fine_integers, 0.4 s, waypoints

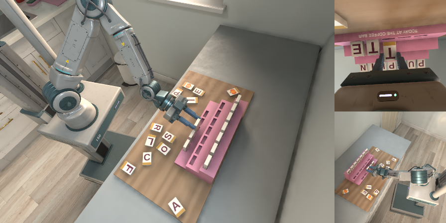R 602 74 87, 88 -21 -43, 24 97 0, 35. Base. Camera 670 -281 718, -26 50 -83, 95 30 -11
60153,7440,8740,2452,19995,-1498,3478,0,0,0

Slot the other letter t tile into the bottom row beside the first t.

60114,7236,7623,2460,19992,-1499,2578,6,3,-2
